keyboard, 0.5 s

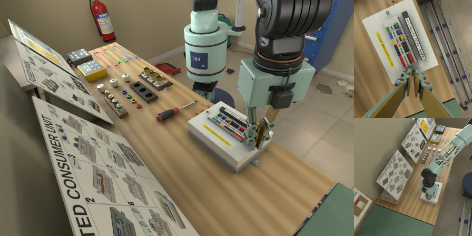R 181 442 361, 0 100 0, 100 0 10, 8. Base. Camera 534, -7 67 73, 100 10 0

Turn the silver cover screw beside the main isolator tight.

> a6 w2 e44 x1
